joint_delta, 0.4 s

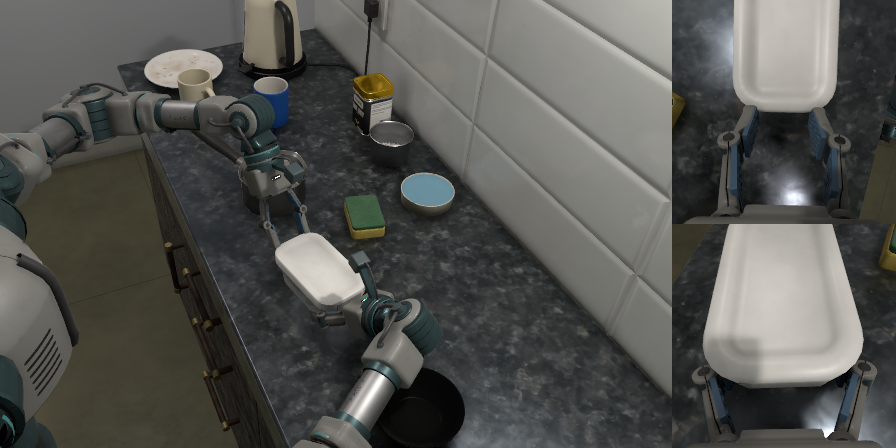R joints 58 6 -48 64 -87 78 -70, 532 115 22, -25 80 -54, 95 31 1, 77. L joints 58 63 -49 109 -86 76 -34, 487 252 73, 16 -48 -86, -95 -30 0, 49. Torso joints 308. Camera 272 -591 890, 25 70 -67, 95 -32 2

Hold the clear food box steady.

R500500500501500499502491 L499500500499501499499517
